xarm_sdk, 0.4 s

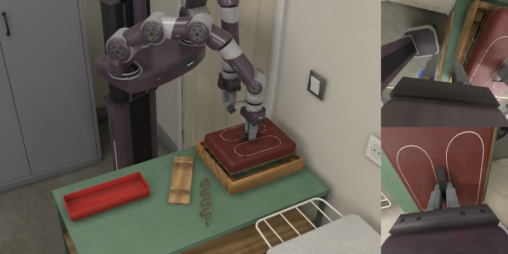R 508 34 129, -1 0 -100, -95 33 1, 15. L 327 117 154, 1 0 -100, 94 -33 1, 37. Base. Camera 1394 -1227 1257, -56 59 -58, 72 69 1
right.set_servo_cartesian([508.4, 34.0, 128.6, 179.5, -0.4, -109.1])
right.set_gripper_position(134)
left.set_servo_cartesian([327.3, 117.4, 153.5, 179.5, -0.2, 70.7])
left.set_gripper_position(335)
base.move(0.0, 0.0, 0.0)

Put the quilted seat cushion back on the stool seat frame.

right.set_servo_cartesian([508.4, 33.4, 111.8, 179.5, -0.4, -109.1])
right.set_gripper_position(95)
left.set_servo_cartesian([327.1, 117.3, 153.6, 179.5, -0.2, 70.7])
